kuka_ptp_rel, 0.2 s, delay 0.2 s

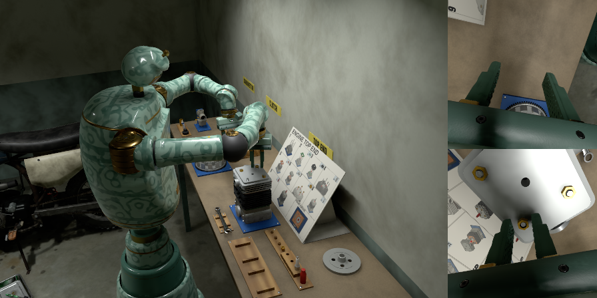R joints 96 2 -92 80 -124 107 142, 460 55 210, 0 0 -100, -99 15 0, 24. L joints 84 71 -81 131 -121 95 136, 370 251 207, 7 -20 -98, -97 -26 -1, 56. Torso joints 352. Base. Camera 380 -1330 976, -3 89 -45, 100 0 -6

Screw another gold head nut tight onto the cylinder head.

R: PTP_REL {A1 1.83, A2 -0.09, A3 -2.51, A4 0.23, A5 3.54, A6 -2.91, A7 -24.32}
L: PTP_REL {A1 0.03, A2 -0.08, A3 0.00, A4 0.01, A5 -0.04, A6 0.05, A7 0.06}
